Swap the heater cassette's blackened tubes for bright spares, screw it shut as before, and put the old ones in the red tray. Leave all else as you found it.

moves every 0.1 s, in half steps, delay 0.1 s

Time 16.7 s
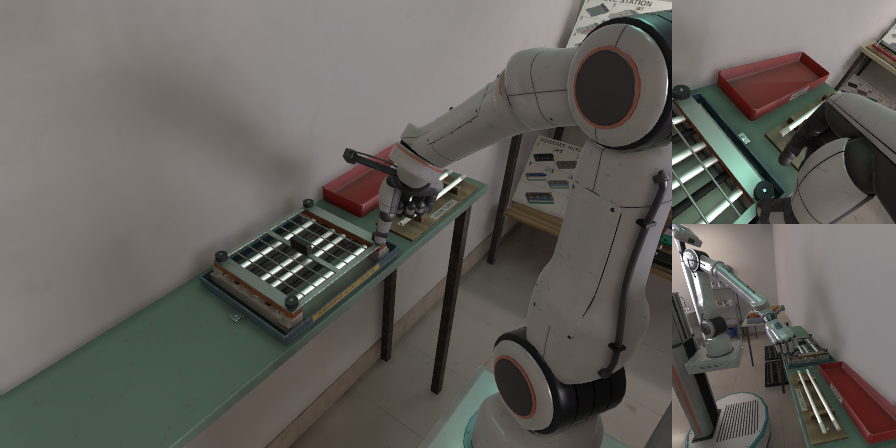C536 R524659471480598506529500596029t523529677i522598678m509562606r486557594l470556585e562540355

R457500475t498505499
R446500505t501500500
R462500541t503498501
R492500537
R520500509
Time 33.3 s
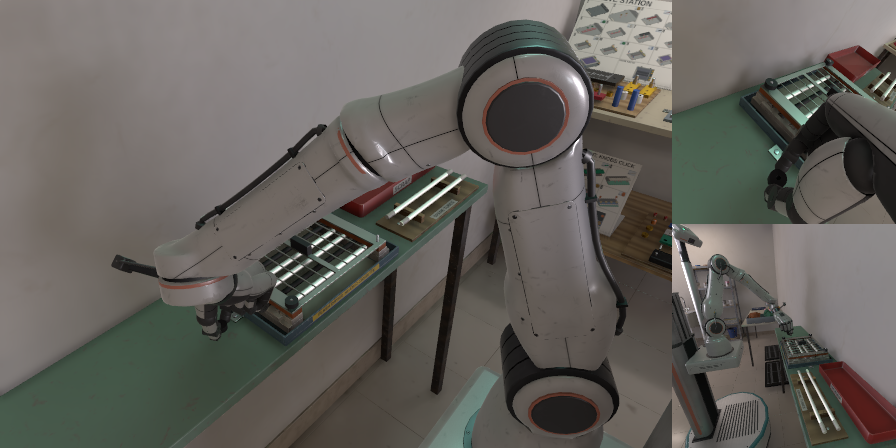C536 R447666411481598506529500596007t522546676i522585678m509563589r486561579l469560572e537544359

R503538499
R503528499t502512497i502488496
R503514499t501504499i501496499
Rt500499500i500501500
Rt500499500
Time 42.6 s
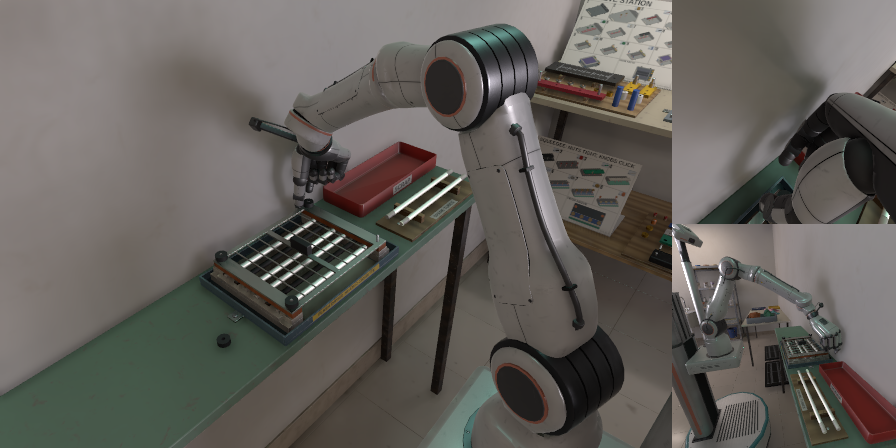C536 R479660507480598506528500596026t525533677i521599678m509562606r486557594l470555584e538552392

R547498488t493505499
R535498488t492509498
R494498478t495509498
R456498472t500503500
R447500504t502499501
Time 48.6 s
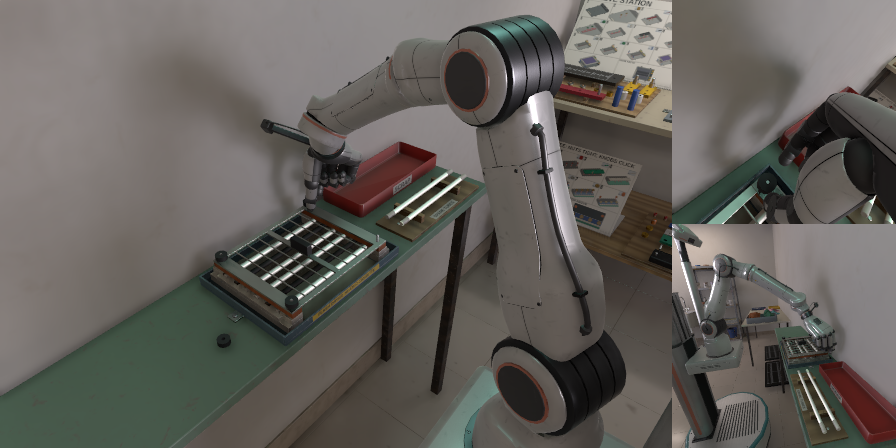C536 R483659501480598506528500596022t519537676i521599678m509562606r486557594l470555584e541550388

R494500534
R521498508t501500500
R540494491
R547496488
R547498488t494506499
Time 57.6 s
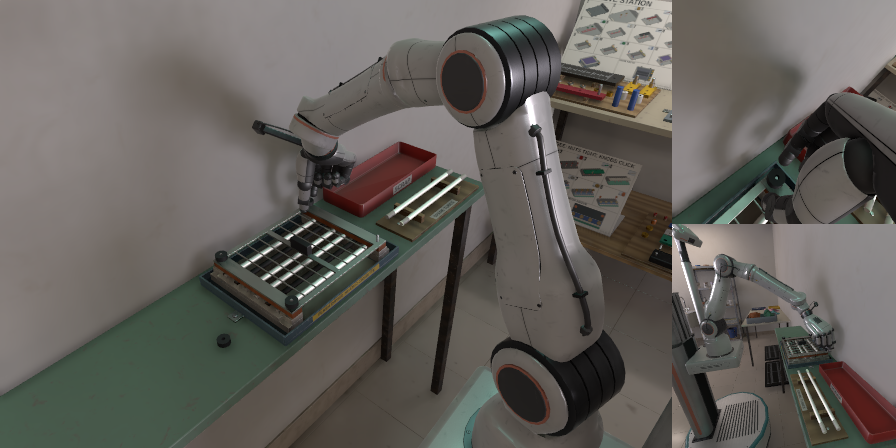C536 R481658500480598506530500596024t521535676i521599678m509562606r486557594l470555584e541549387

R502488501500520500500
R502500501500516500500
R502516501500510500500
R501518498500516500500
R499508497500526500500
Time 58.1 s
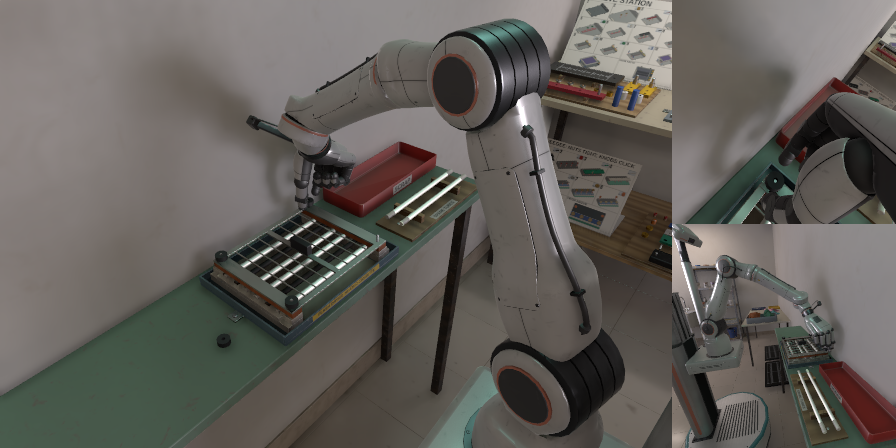C536 R482658501481598509543500591024t521535676i521599678m509562606r486557594l470555584e538551389

R499500497500520500500
hold
hold
Rt500502500i500495499
Rt500504500i500493499
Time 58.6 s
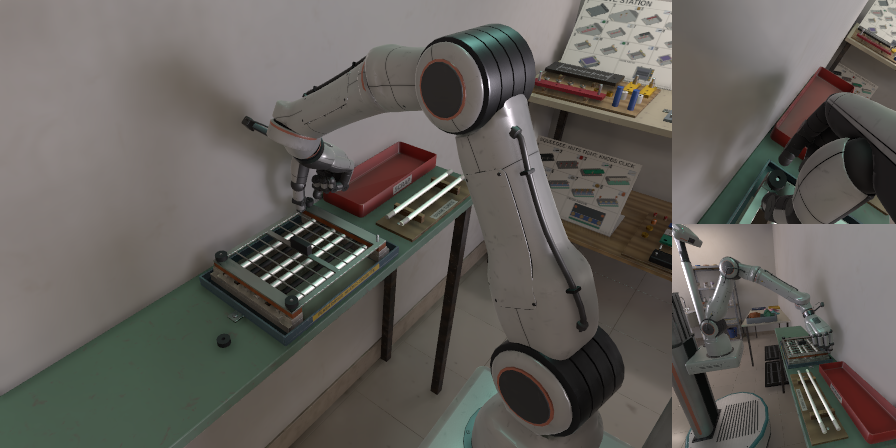C536 R481659501482598511554500584024t521535676i521599678m509562606r486557594l470555584e536552390

Ri500494500
Rt500503500i500496500
Rt500503500i500496500
Ri501495500
Rt500503500i500495500
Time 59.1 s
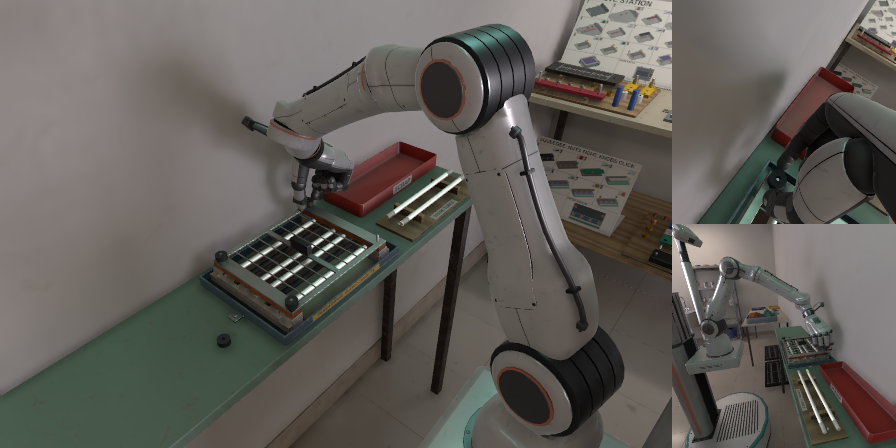C536 R481659501482598511553500585015t521540676i522591678m509562606r486557594l470555584e536552390

Rt500503500i500495500
Rt500504500i500495500
Ri501495500
Ri501496499m500500499
Rt501510497i502490496m500500496r499500497l500501497
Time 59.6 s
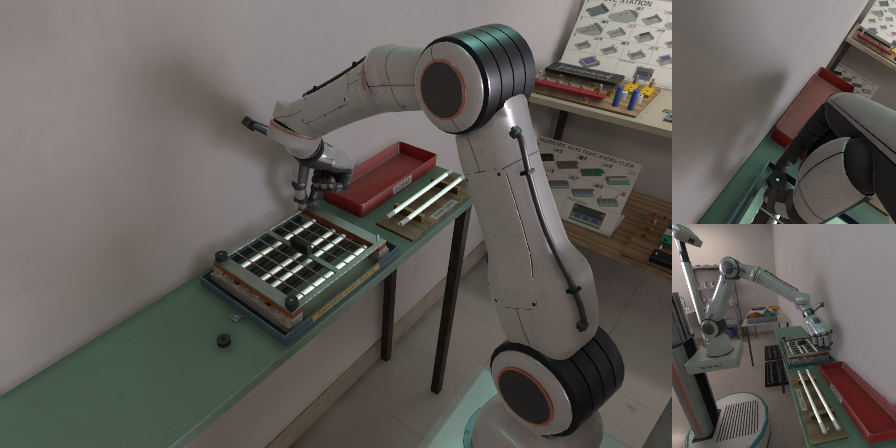C536 R481659501482598511553500585010t521543677i522585679m509562606r486557594l470555584e536552390

Rt502517495i503484494m500499495r500500496l501500496
Rt502518495i502483494m500500495r500500496l501501496
Ri502483494m500500495r500500496l501501496
R504496498t503517495m500500495r500500496l501501496
R503494499500498500500m500500496r500500496
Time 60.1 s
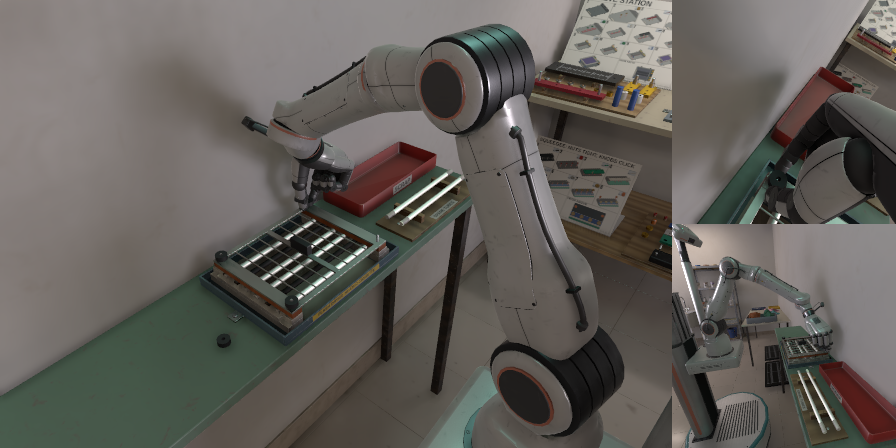C536 R481659501482598511553500585007t521545676i522584677m509562599r486557588l470557579e536552390

R501492498500490500500m500500496r500501496l500501497
R503494499500478500500m500500496r499501496l500501497
R503494502502468501500
R503496502502464501500m500500496r499501497l500501497
R502496501500466500500
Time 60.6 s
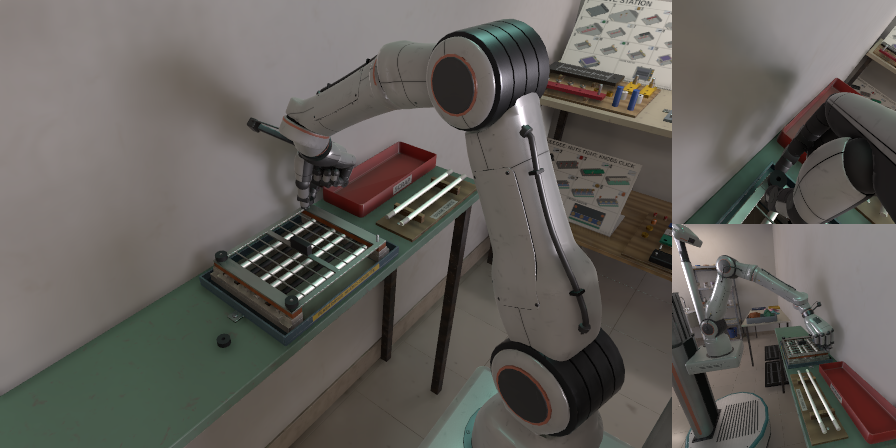C536 R481659501481598508537500593007t521545676i522584678m510562593r486558583l470558575e539551389

R503494499499470502500m500501497r500502498l500501498
R503490499501480503500
R503488499m500501498r500502498
hold
hold
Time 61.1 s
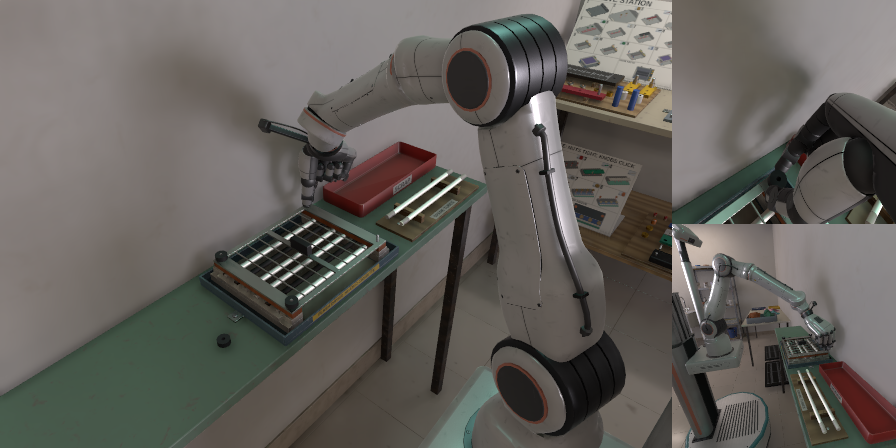C536 R481657501479598504520500598008t521545676i522584678m510564589r486560580l469559572e542549387

hold
R501486498
R500472496
R493464477
R481468454500502500500
R468480428t504517495
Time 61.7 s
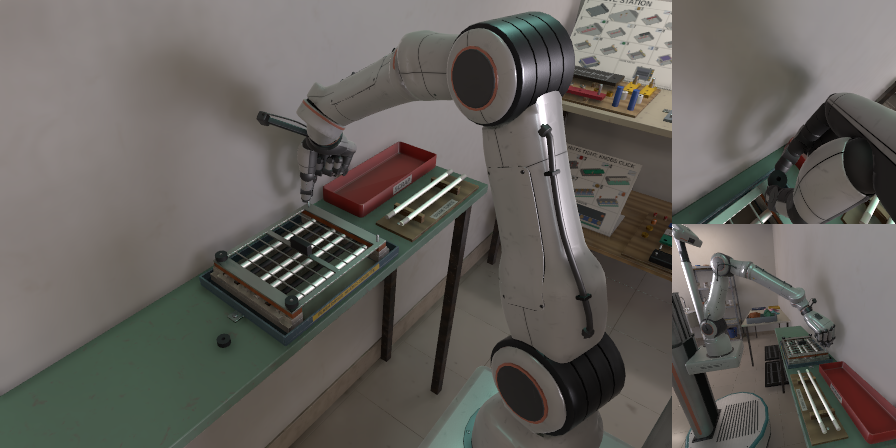C536 R481653499479598504520500598008t521545676i522584678m510564589r486560579l469559572e543548385

R461492412498502499500
R457498403498502499500
R455498399498502499500
R456500398498502499500
R455500399498502499500
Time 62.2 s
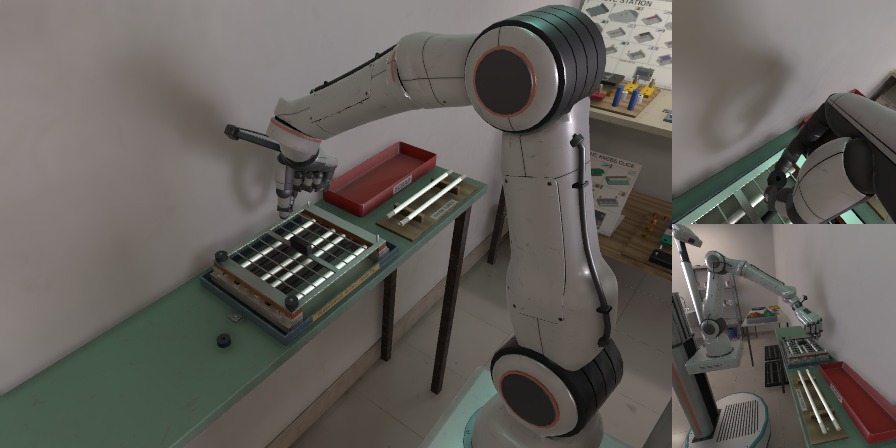C536 R470650476479598505522499597008t522545676i522584678m510564589r486560579l469559572e545544373

R457500400497502501500
R456500400497502501500
R456500400496502500500
R455500399496502500500
R455500402498502499500
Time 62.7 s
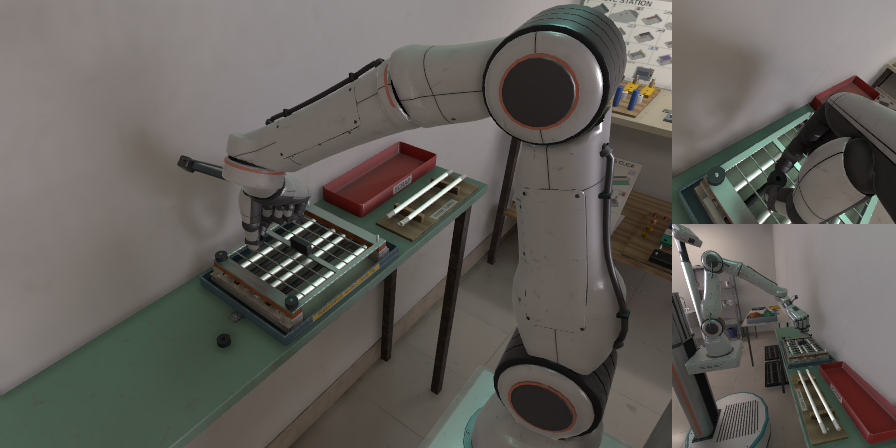C536 R458650450479598506525499597008t522545676i522584678m510564589r486560579l469559572e546542364

R455502402498502499500
R455508402496502500500
R459520408496502500500
R468542428
R478560450497500501500
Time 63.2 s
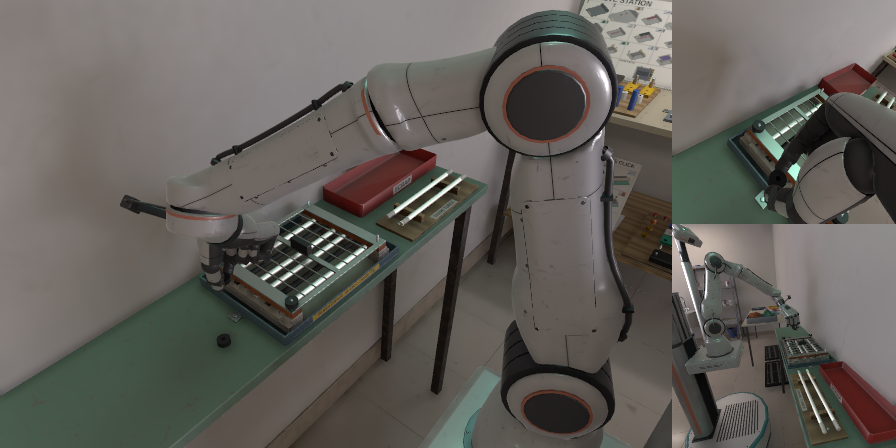C536 R447652424480598507528499596008t522545676i522584678m510564589r486560579l469559572e542543360

R491556476
R498538492
R501516498
hold
hold
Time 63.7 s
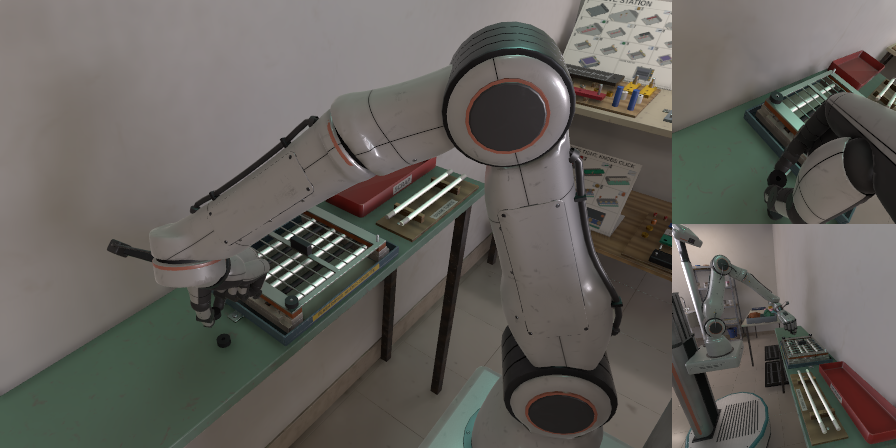C536 R443663417480598506528500596008t522545676i522584678m510564589r486560579l469559572e535545361

hold
hold
R503498502
hold
R503498502
hold
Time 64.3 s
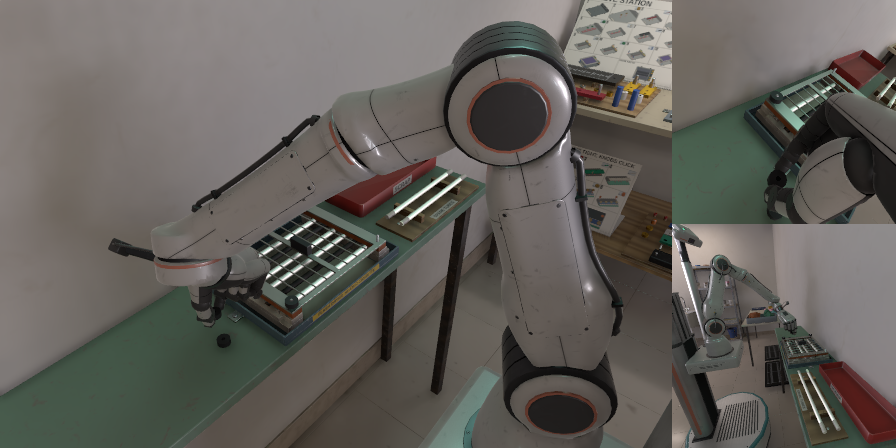C536 R443663417480598506528500596008t522545676i522584678m510564589r486560579l469559572e535545361

hold
hold
R496502502
R487508506
R476516509
R469522510
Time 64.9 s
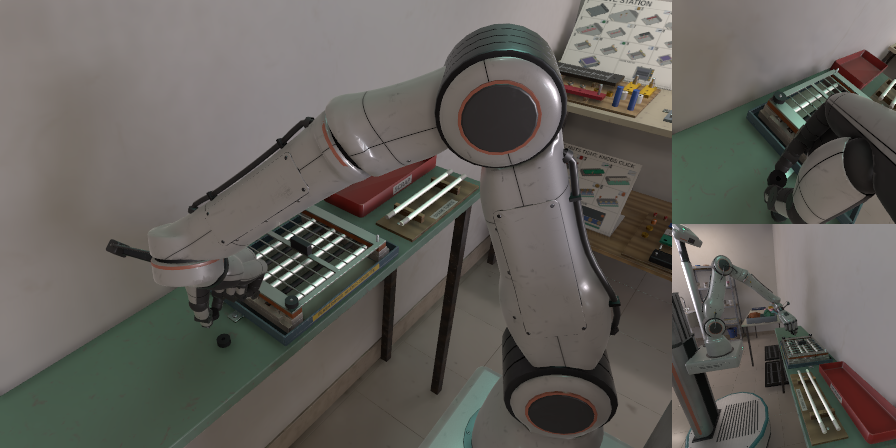C536 R441664418480598506528500596008t522545676i522584678m510564589r486560579l469559572e534545361

R477528507
R491528504
R500524500
R503518499t502513496i502488496
R503510499t501504499i501496499
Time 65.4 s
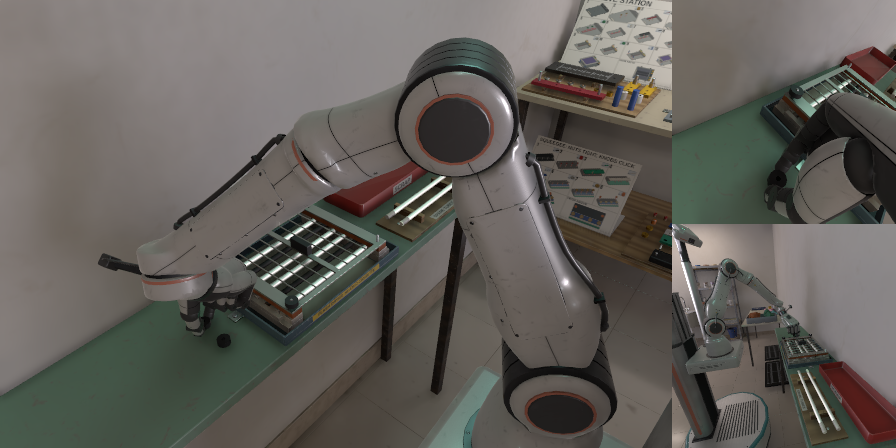C536 R437672419480598506528500596008t522545676i522584678m510564589r486560579l469559572e526549363

Rt500499500i500501500
Rt500499500i500501500
Rt500498500i499502500
Rt500498500i499502500
Rt500496500i499504500
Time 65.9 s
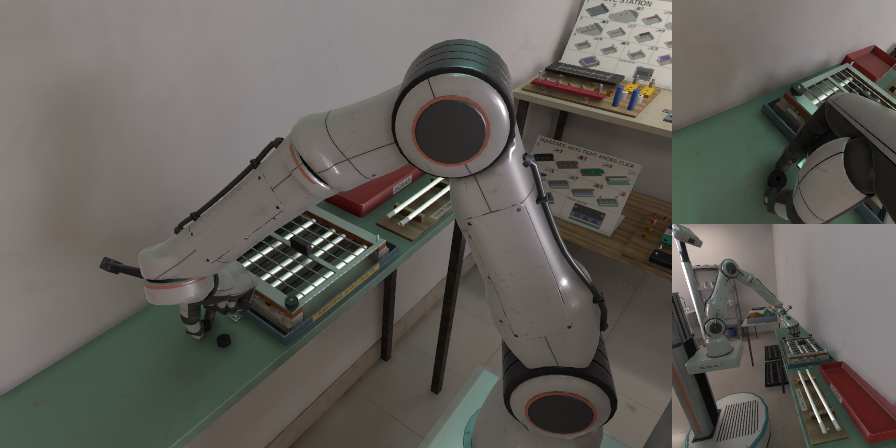C536 R437673419480598506528500596012t522542676i522587678m510564589r486560579l469559572e525549363

Rt500497500i499505500m500499502r500499502l500499502
Rt500499500i500505500m500500503r500496504
Ri500503500m499498510r500498509l501497507
Ri500502500m499499507r500499506l501498505
Rm499499511r500500504l502497505
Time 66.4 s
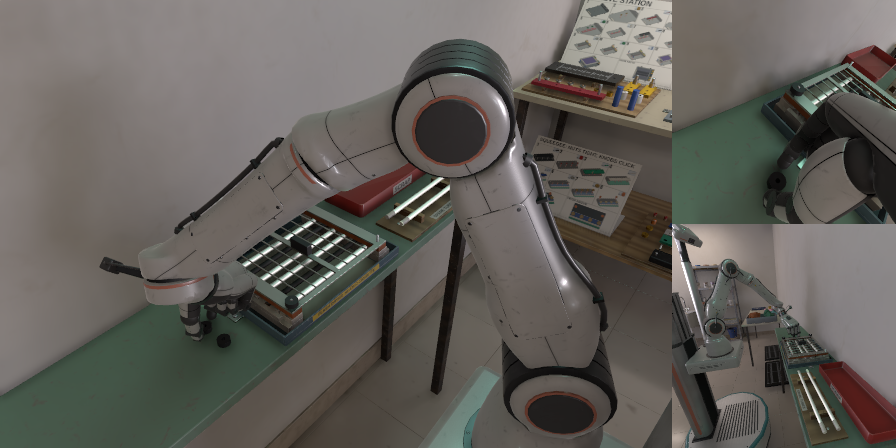C536 R437673419480598506528500596016t521540676i522593678m509562595r486557586l469557577e525549363

Rt500500501r500500503l501499506
Rm500500507
Rr500500503
R502496501r500500503
R502486501r500500503l500500501
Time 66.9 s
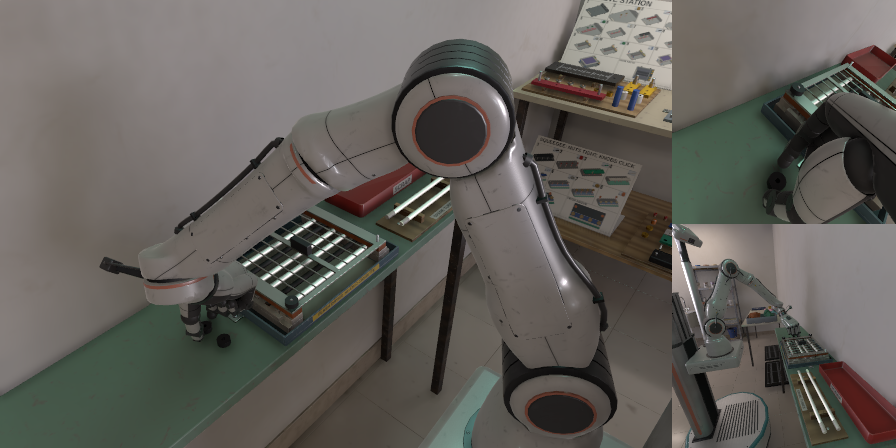C536 R437673419480598506528500596017t521540677i522594678m509561605r486557591l470555584e525549363

R502472501
R503454502
R503440506
R503434515
R503436527
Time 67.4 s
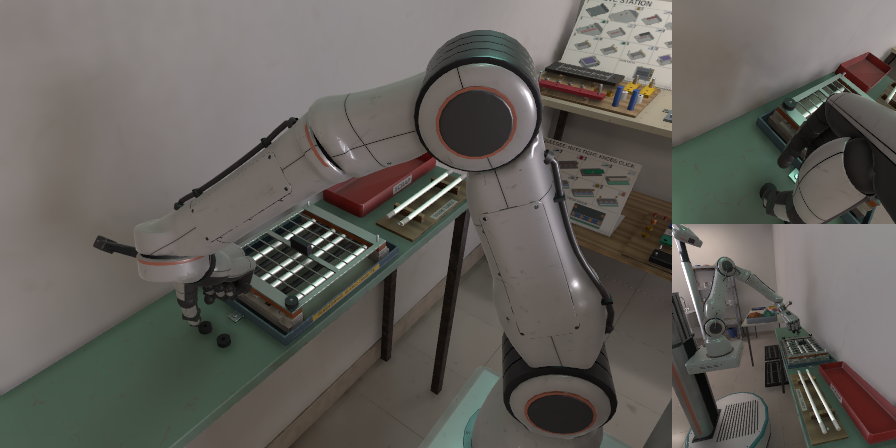C536 R437662420480598506528500596017t521540677i522594678m509561605r486558593l470555585e530547362

R505446547
R507456567t500497500i500502500
R511474588t500495500i500504500
R512488598
R510498594
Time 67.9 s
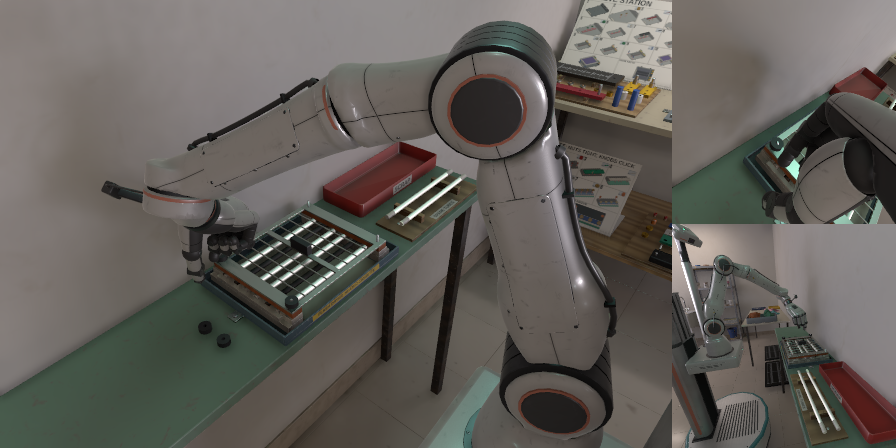C536 R439651437480598505528501596021t521536677i522596678m509561605r486558593l470555585e534546365

R510502582
R506512552
R505518524
R502514504
hold
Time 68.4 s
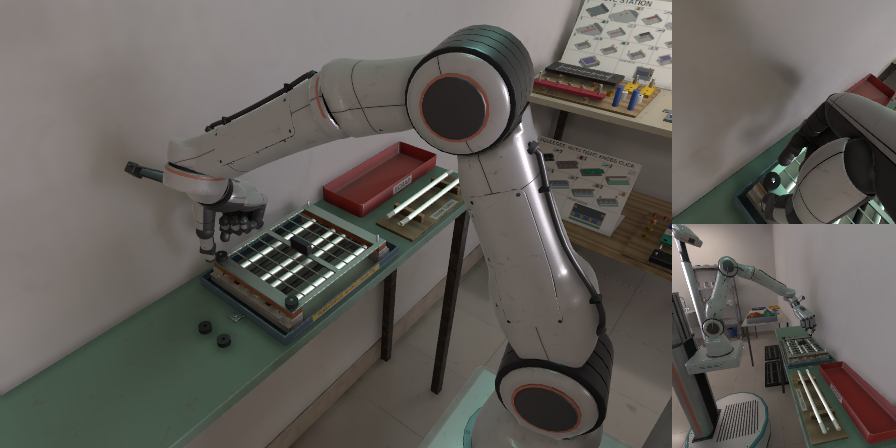C536 R440654452480598505528501596023t521535677i522598678m509562605r486558593l470555585e530548372

hold
hold
R489522535
R478540561
R493534547
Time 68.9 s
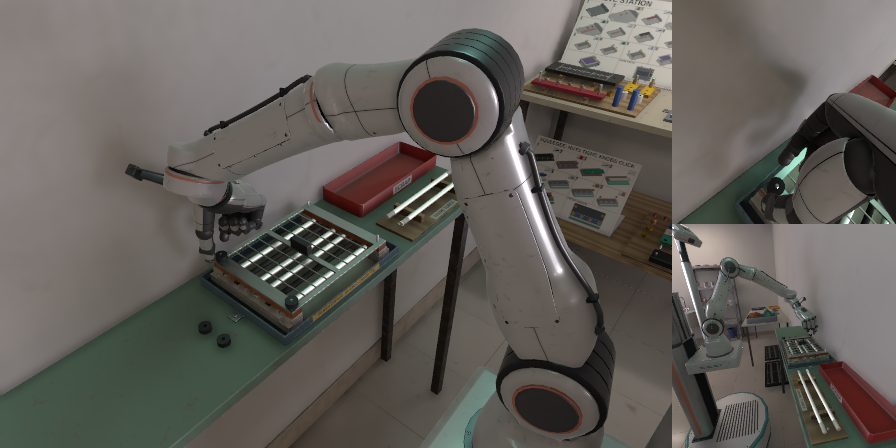C536 R438657457480598506528500596024t521535677i522598678m509562605r486558593l470555585e528549373

R519508511
R540494491
R547496488t496502499
R547500488t492505498
R535502488t490509498
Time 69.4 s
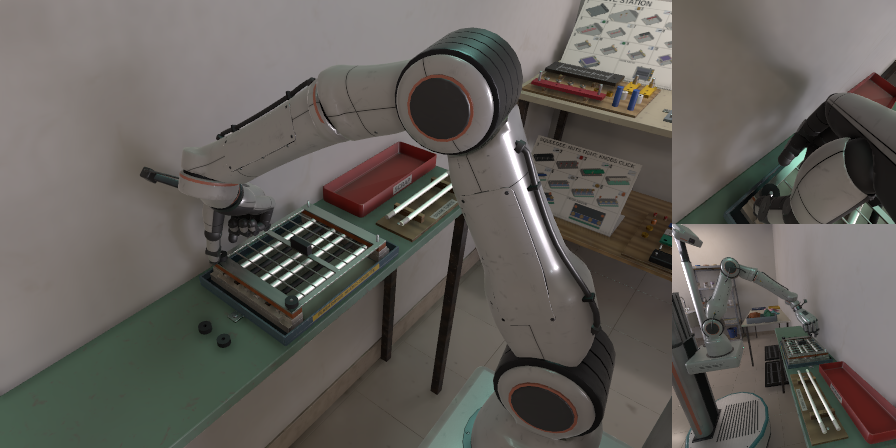C536 R443659458480598506528500596031t526528678i522598678m509562605r486558593l470555585e529549375

R495502481t494509498
R456500476t499503500
R449498505t502499501
R465498540t503498501
R495498536
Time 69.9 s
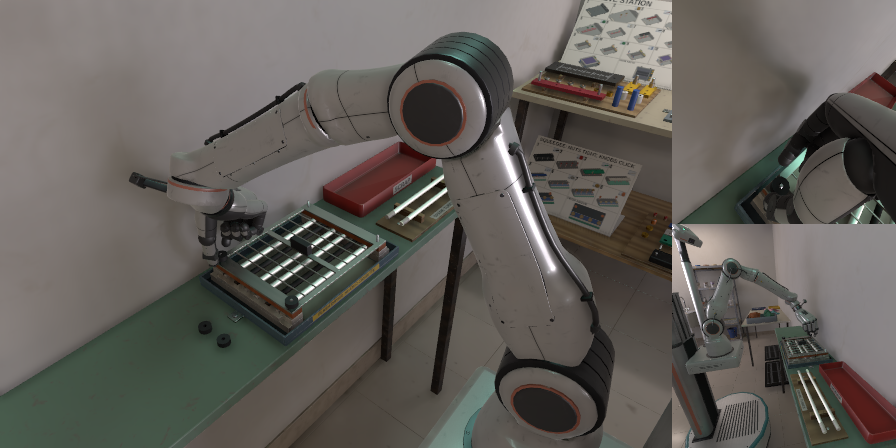C536 R438659457480598506528500596023t520536677i522598678m509562605r486558593l470555585e527550375

R522498510
R537496492
R547498488
R548498489t493505499
R538500487t491510498
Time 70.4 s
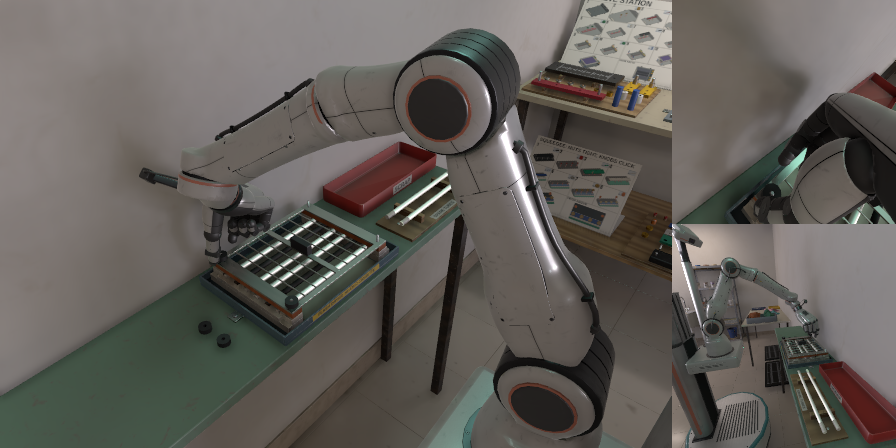C536 R443659458480598506528500596031t526527678i522598678m509562605r486558593l470555585e528550375

R495500481t494510498
R457498475t499504499
R450498506t502499500
R465500540
R495500536t502498501
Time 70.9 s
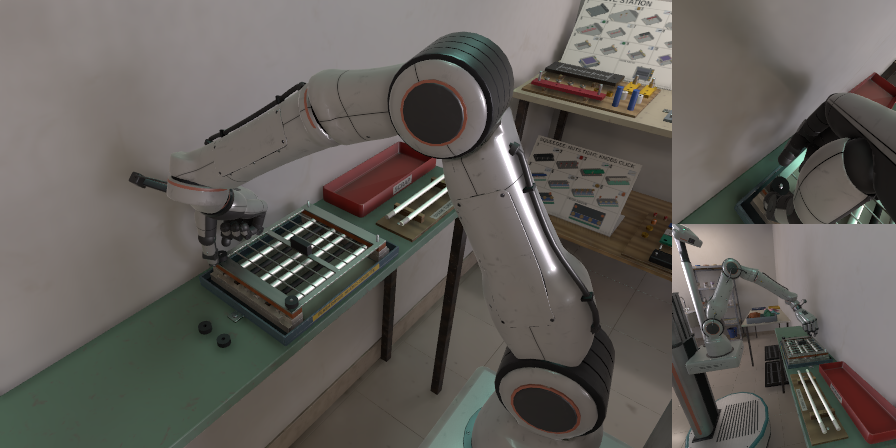C536 R438659457480598506528500596022t520536676i522598678m509562605r486558593l470555585e527550375

R522496510
R539494493
R547498488
R547498488t493506499
R537500489t492509498
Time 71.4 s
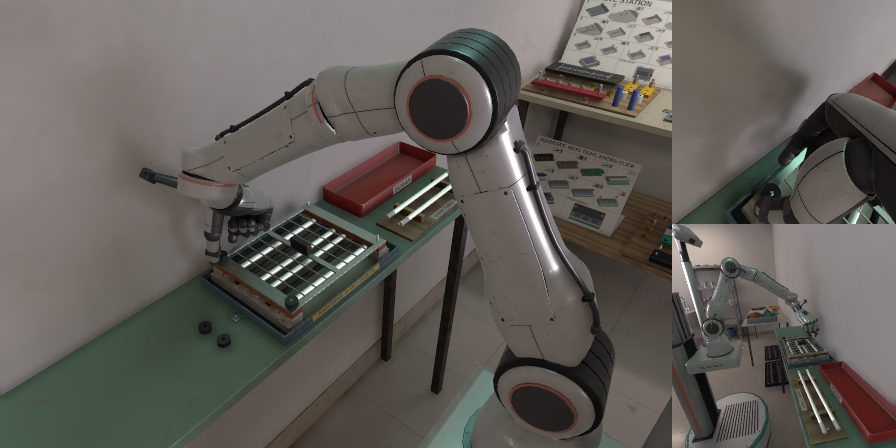C536 R443659458480598506528500596031t526528678i522598678m509562605r486558593l470555585e529550375

R497500482t495510498
R459500476t499503499
R450498506t502499500
R465498540
R494498538
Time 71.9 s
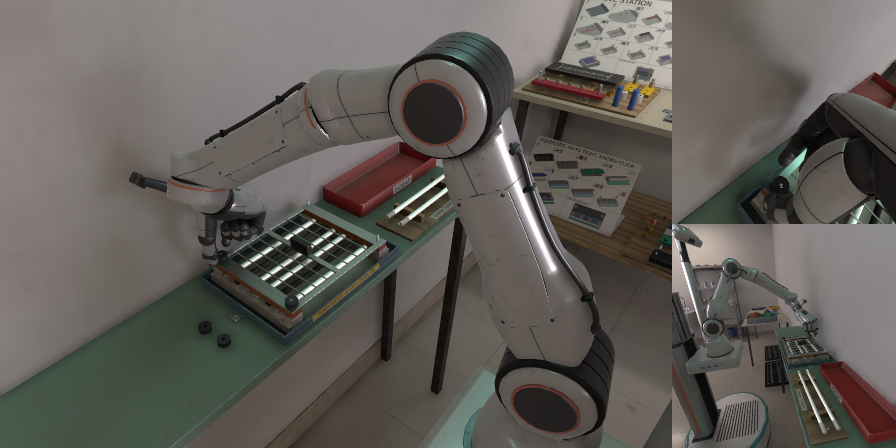C536 R438659457480598506528500596022t520536676i522598678m509562605r486558593l470555585e527550375

R522498510
R540496491
R548498486
R548498489t492504500
R537500489t491508499
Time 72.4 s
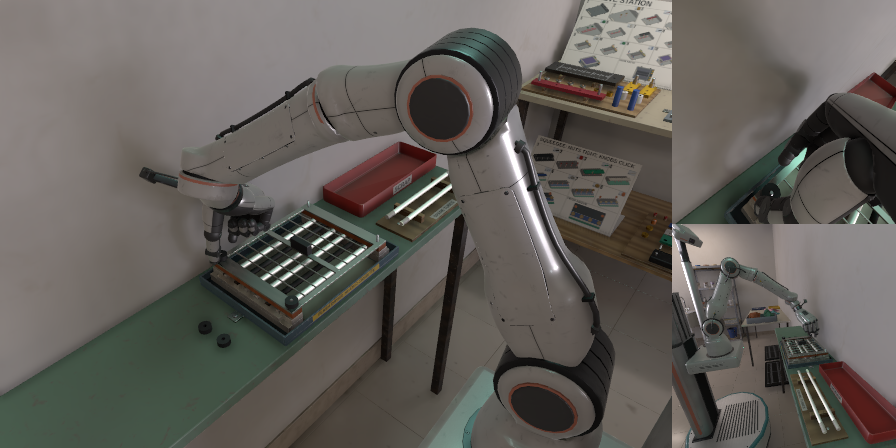C536 R443659458480598506528500596030t526528677i522598678m509562605r486558593l470555585e529549375

R495500481t494509499
R457500475t499503499
R449500505t502500500
R465500540t503498500
R495498536
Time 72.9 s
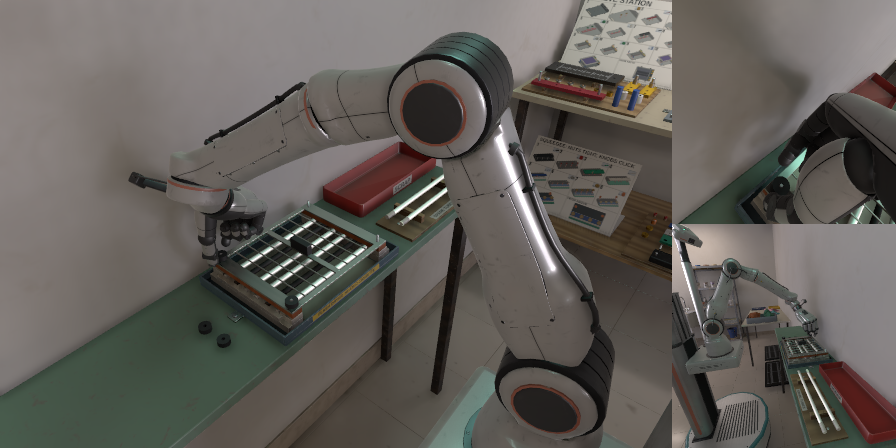C536 R438659457480598506528500596022t520536676i522598678m509562605r486558593l470555585e527550375

R521496512
R540494491
R548496486
R548498489t493505499
R536500491t492509499
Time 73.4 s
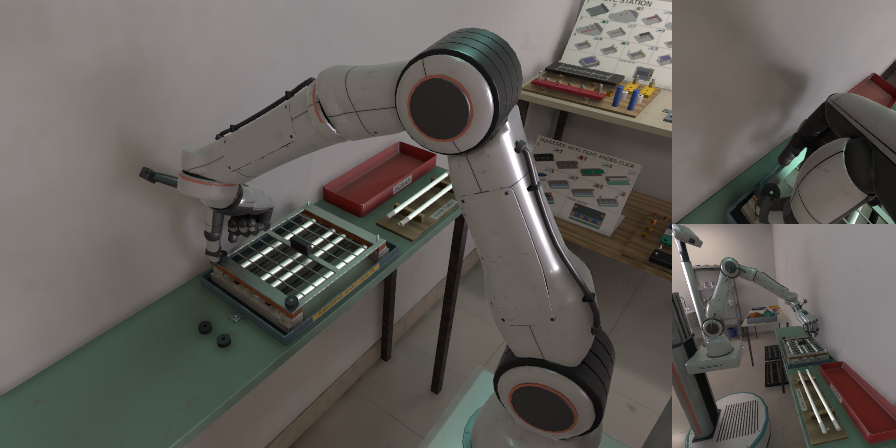C536 R443659458480598506528500596030t525528677i522598678m509562605r486558593l470555585e529549375

R495500481t495509499
R459500476t499503500
R449500505t502499500
R465500540
R495498536t502498500
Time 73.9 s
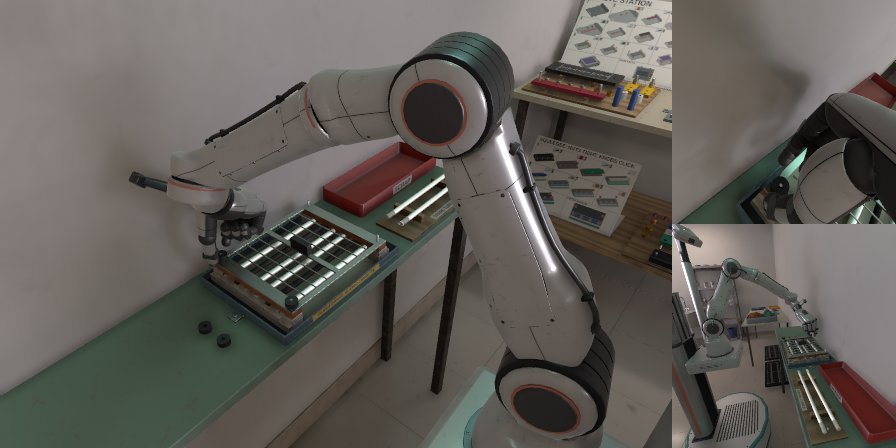C536 R438659457480598506528500596022t520536676i522598678m509562605r486558593l470555585e527550375

R522496510
R539494493
R547498488
R548498489t493506499
R537500489t492510499
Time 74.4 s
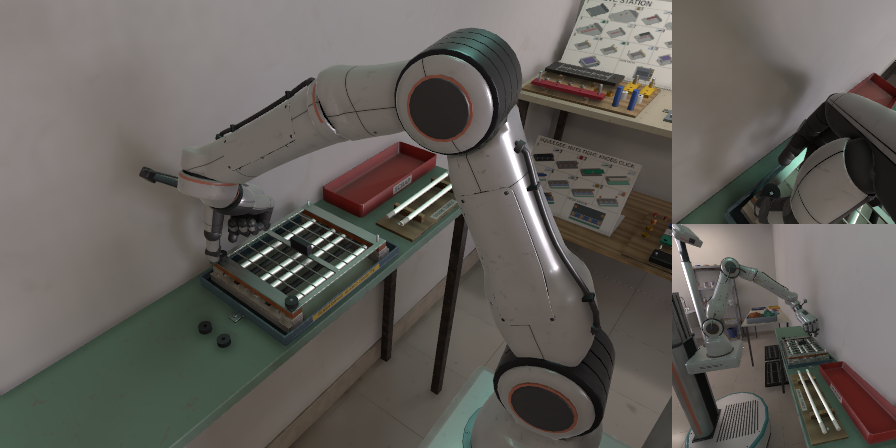C536 R443659458480598506528500596031t526528677i522598678m509562605r486558593l470555585e529549375

R496500479t494510499
R460500470t499503500
R465498477t502499500
R487498490t503497500
hold
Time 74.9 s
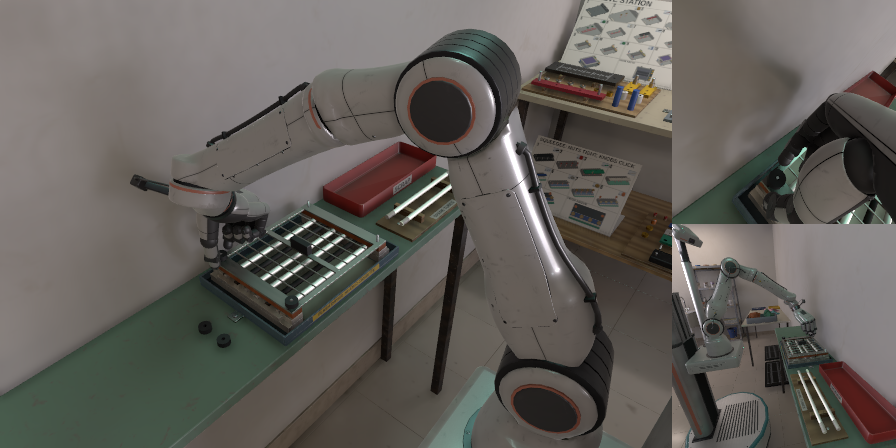C536 R440659453480598506528500596022t520536677i522598678m509562605r486558593l470555585e528549373

hold
R490498529
R479500552
R493502540
R520498509
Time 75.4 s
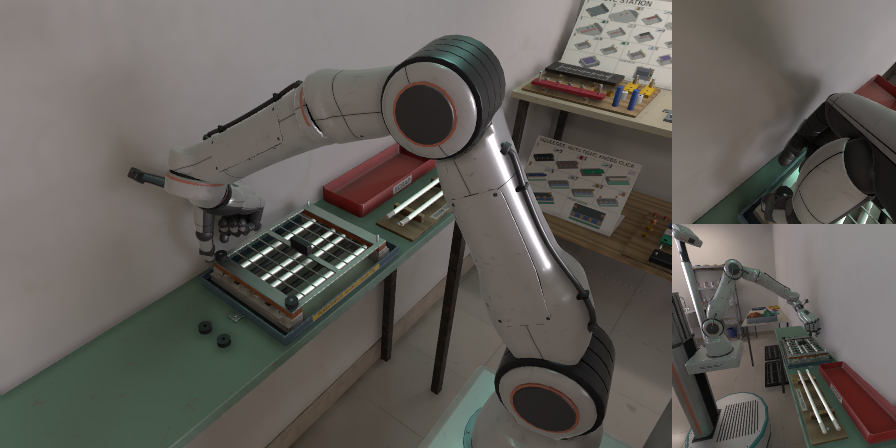C536 R437659460480598505528500596024t522534676i522598678m509562605r486558593l470555585e525551376

R538494490t499501500
R548496486
R547498488t492505499
R537500489t492509499
R495502481t495509499
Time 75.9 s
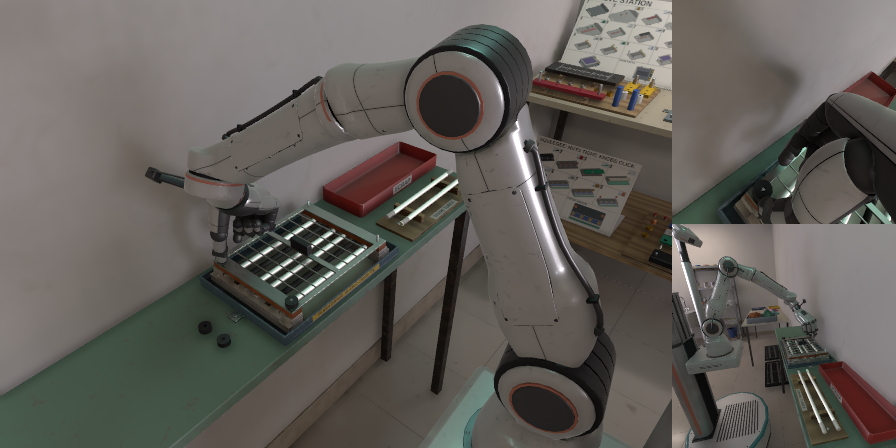C536 R445659458480598506528500596027t521532677i522598678m509562605r486558593l470555585e531548374

R457500475t500502500
R449500505t502499500
R462498541
R495498536
R522496510t501500500
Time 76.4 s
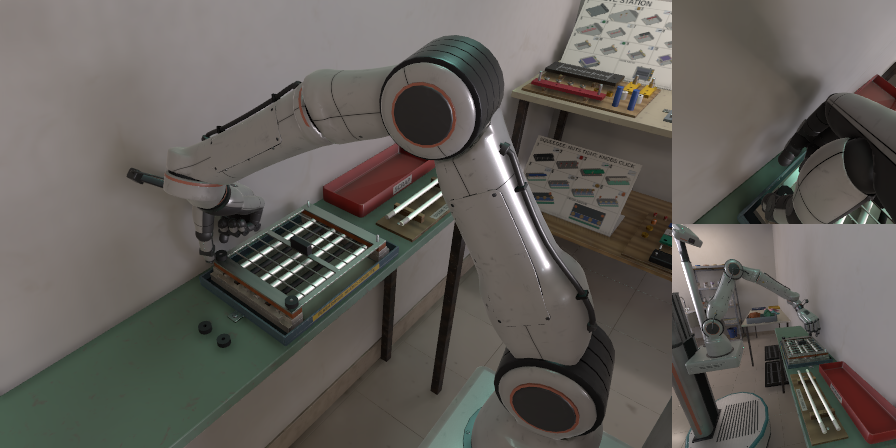C536 R436659460481598506528500596024t521535677i522598678m509562605r486558593l470555585e525551376

R540496491
R548498486t496502500
R547500488t492505499
R537502489t491508498
R495502481t494509498
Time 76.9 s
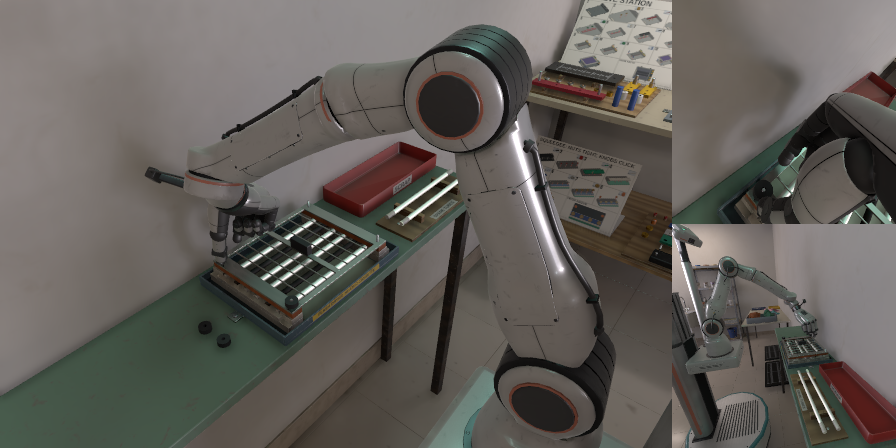C536 R445659458480598506528500596027t522531677i522598678m509562605r486558593l470555585e530548374

R457498475t499503499
R449498505t502499501
R465500540
R496500535
R522496510t501500500
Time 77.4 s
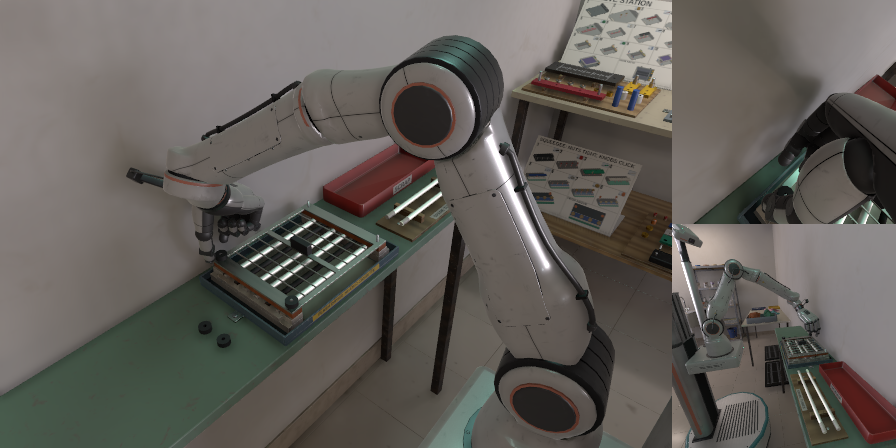C536 R436659460481598506528500596024t521534677i522598678m509562605r486558593l470555585e525552376

R540494491
R548498486
R547498488t493505499
R536500491t492509498
R495500481t495509498
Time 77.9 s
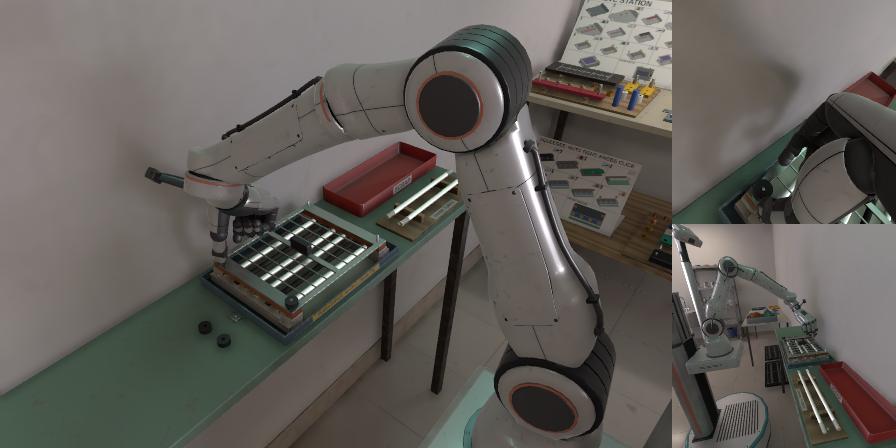C536 R445659458480598506528500596027t522531677i522598678m509562605r486558593l470555585e530548374

R459498476t499503499
R450498506t502499500
R465500540t502498501
R495500536
R522498510
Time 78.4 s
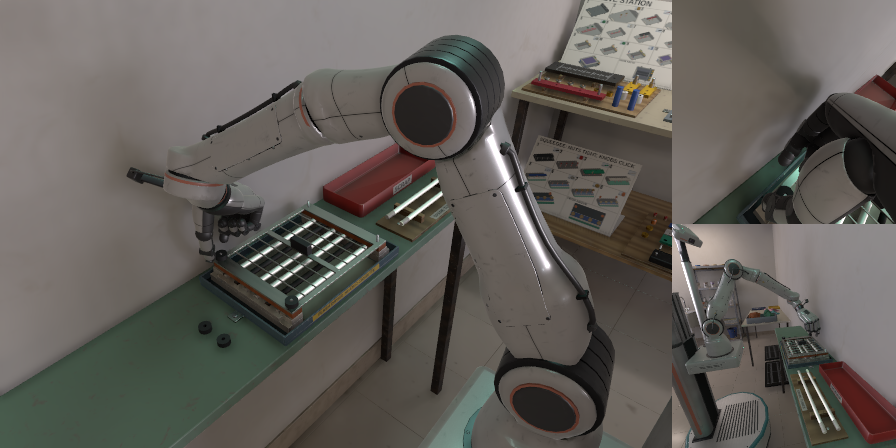C536 R437659460481598506528500596024t521534677i522598678m509562605r486558593l470555585e525551376

R540496491
R548498486
R547498488t493506499
R536500491t492509498
R495500481t496509498
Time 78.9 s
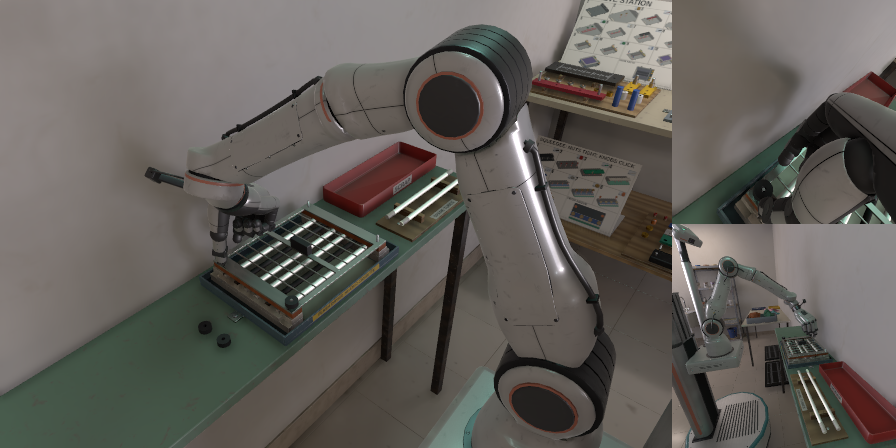C536 R445659458480598506528500596027t521532677i522598678m509562605r486558593l470555585e531548374

R457498475t500503499
R449498505t502499500
R467500541t502498501
R495500536
R523496509
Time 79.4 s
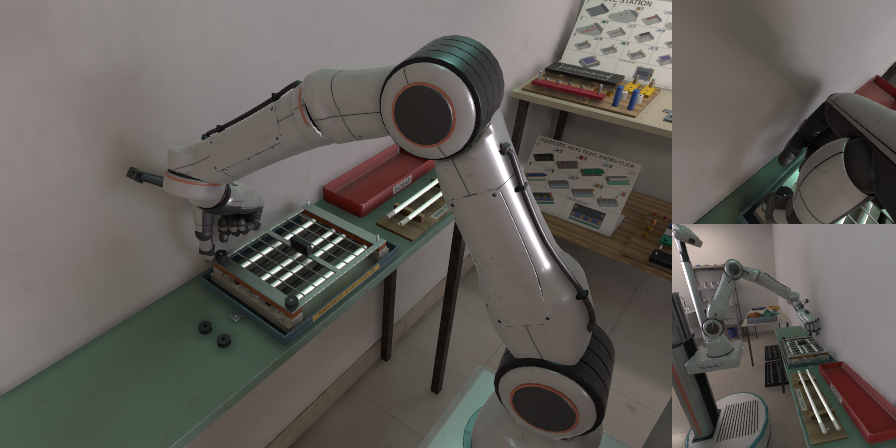C536 R437659460481598506528500596024t521534677i522598678m509562605r486558593l470555585e525551376

R540494491
R548498486
R547500488t493505499
R537500489t492509498
R497500482t495509498
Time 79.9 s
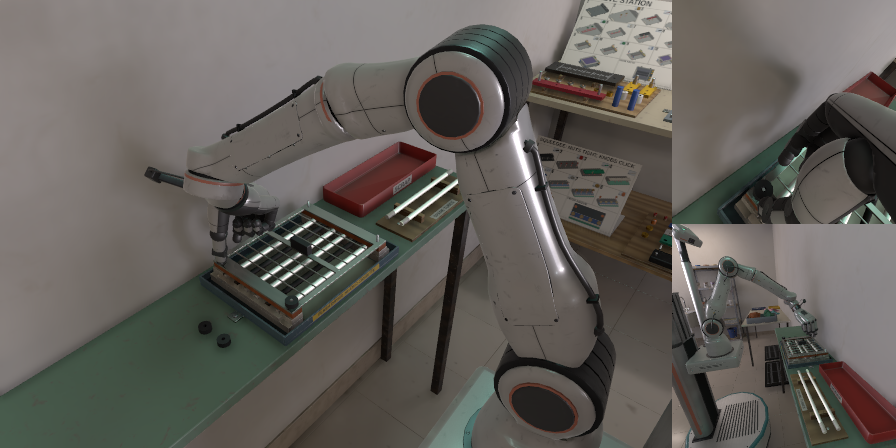C536 R445659457480598506528500596027t521532677i522598678m509562605r486558593l470555585e531548374

R459498476t500503499
R449500505t502499500
R465500540
R495500536t501498501
R522496510
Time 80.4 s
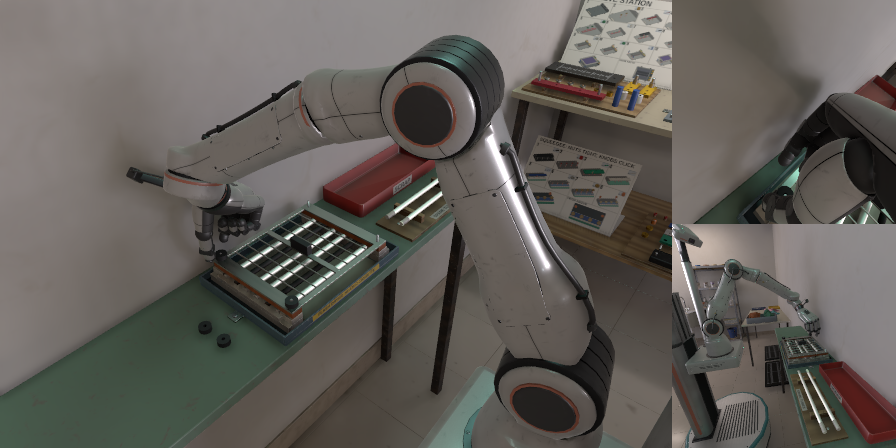C536 R437659460481598506528500596024t521535676i522598678m509562605r486558593l470555585e525551376

R540494491
R549498487
R547500488t493505499
R537502489t493509498
R495500481t495509498
